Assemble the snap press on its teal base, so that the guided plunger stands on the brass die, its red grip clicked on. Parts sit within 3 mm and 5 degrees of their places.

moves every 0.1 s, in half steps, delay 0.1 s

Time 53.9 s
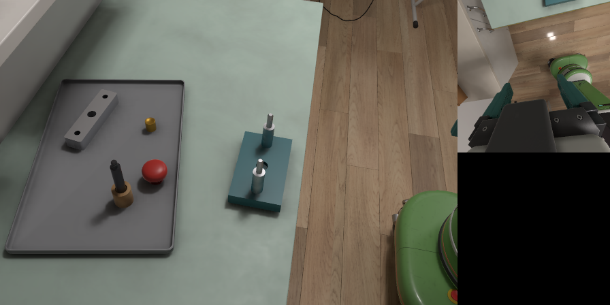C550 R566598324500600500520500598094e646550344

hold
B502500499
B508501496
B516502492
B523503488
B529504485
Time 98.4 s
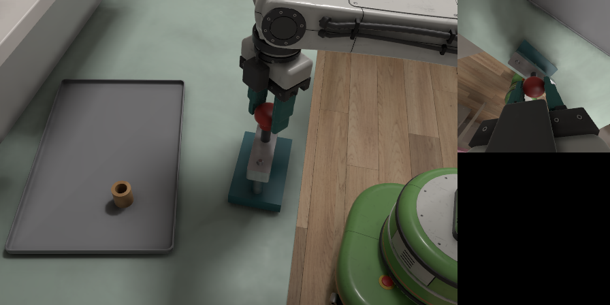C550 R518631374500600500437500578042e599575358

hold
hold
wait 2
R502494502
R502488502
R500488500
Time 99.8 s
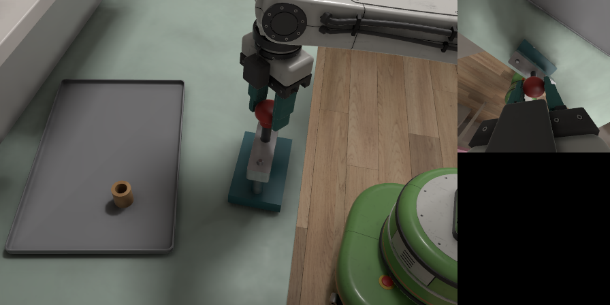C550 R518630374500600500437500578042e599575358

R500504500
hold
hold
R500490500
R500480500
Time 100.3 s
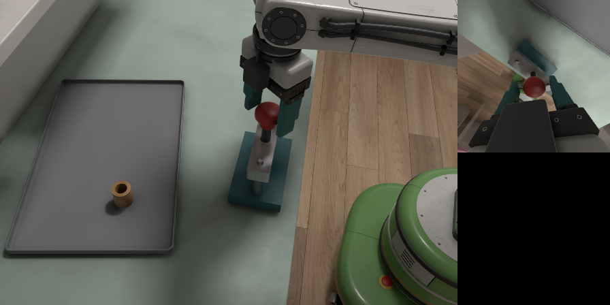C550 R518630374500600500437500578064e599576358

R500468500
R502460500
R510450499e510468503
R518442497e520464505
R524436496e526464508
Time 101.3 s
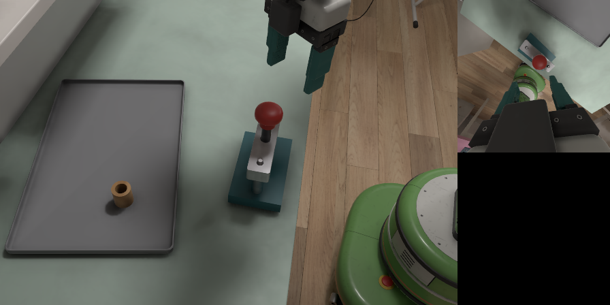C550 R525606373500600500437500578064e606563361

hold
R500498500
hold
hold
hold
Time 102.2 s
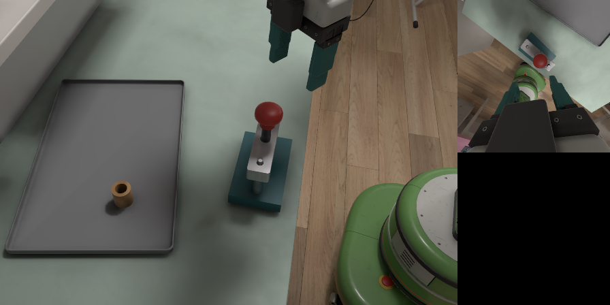C550 R526606373500600500437500578064e606562361

done
